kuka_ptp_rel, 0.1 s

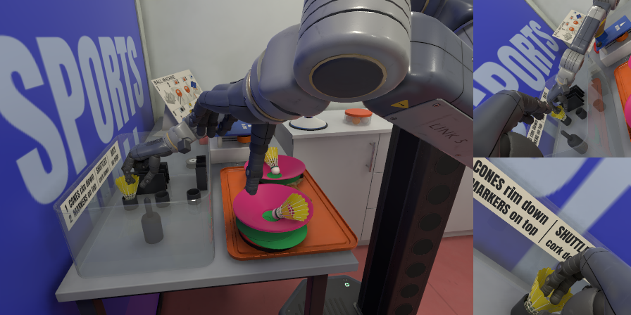R joints 13 48 -78 60 -10 -46 76, 669 -29 81, 38 2 -93, 93 2 38, 13, tips 15 33 125, 24 63 126, 7 61 125, -10 40 63, -22 39 57. L joints 81 51 -57 94 103 -92 -65, 427 297 282, 22 -31 -93, -31 88 -37, 96, tips 15 12 123, 21 -106 124, 4 -106 125, -13 -107 122, -28 -104 102. Torso joints 689. Base. Camera 450 653 435, -7 -91 -40, -100 9 -3

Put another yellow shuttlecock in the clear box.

R: GRIP(17.9)
